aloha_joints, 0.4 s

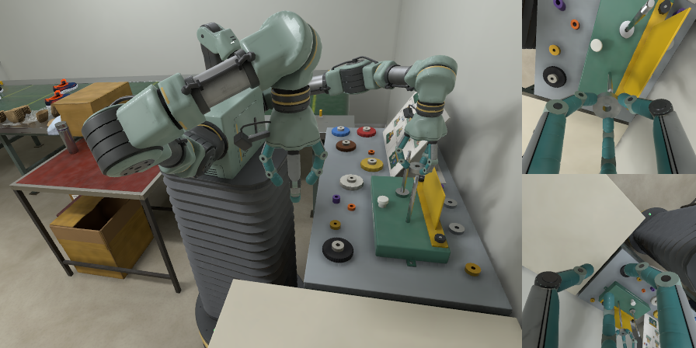R joints 154 55 -122 98 -106 137 57, 380 -358 403, 0 0 -100, -34 94 0, 52, tips 0 -34 146, 30 17 146, -29 17 146. L joints 104 2 -86 50 -127 127 64, 601 14 254, 0 0 -100, 49 87 0, 35, tips 0 23 146, 22 -15 146, -22 -14 146. Torso joints 358. Base. Camera 541 -806 736, -38 75 -54, 91 39 -10
[1.813, 0.042, -1.507, 0.878, -2.222, 2.222, 1.122, 0.25, 0.000, 0.023, 0.146, 0.022, -0.015, 0.146, -0.022, -0.014, 0.146, 2.681, 0.957, -2.136, 1.718, -1.845, 2.395, 0.995, 0.36, 0.000, -0.034, 0.146, 0.030, 0.017, 0.146, -0.029, 0.017, 0.146, 0.358, 0.000, 0.000, 0.000]

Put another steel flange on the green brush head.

[1.787, 0.047, -1.508, 0.878, -2.226, 2.195, 1.121, 0.14, 0.000, 0.016, 0.143, 0.011, -0.009, 0.141, -0.010, -0.010, 0.142, 2.681, 0.957, -2.136, 1.718, -1.845, 2.395, 0.995, 0.36, 0.000, -0.033, 0.147, 0.029, 0.016, 0.146, -0.029, 0.017, 0.146, 0.358, 0.000, 0.000, 0.000]
